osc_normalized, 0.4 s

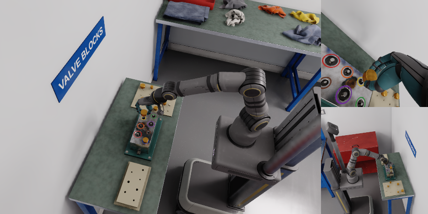R 553 59 149, 0 0 -100, 100 -10 0, 26, tips 13 19 104, 20 58 105, 5 58 105. Base. Camera 391 687 1018, 8 -62 -78, -97 -24 9

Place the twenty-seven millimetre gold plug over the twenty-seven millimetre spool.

[0.007, 0.441, -0.092, 0.005, -0.002, 0.225, 0.70, 0.000, 0.000, 0.000, 0.000, 0.000, 0.000, 0.000, 0.000, 0.000, 0.000, 0.000, 0.000]
